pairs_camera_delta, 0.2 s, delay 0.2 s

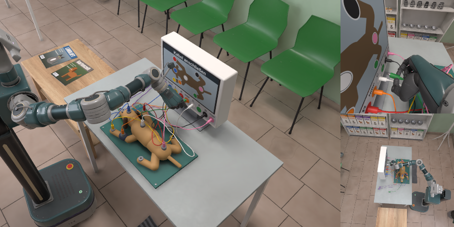R 61 -49 1448, 43 32 84, 54 66 -53, 2, tips 18 34 106, 19 57 108, 6 46 63, -10 43 55, -22 42 50. Base. Camera 1209, 0 -67 -74

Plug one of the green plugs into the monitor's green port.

position x=+45 y=+54 z=+19 rotation rx=+1.3 ry=-5.1 rz=-6.4 grip=-2 thumb thumb_x=+3 thumb_y=+25 thumb_z=-17 index index_x=+5 index_y=-22 index_z=-17 middle middle_x=+0 middle_y=+0 middle_z=+0 ring ring_x=+0 ring_y=+0 ring_z=+0 little little_x=+0 little_y=+0 little_z=+0
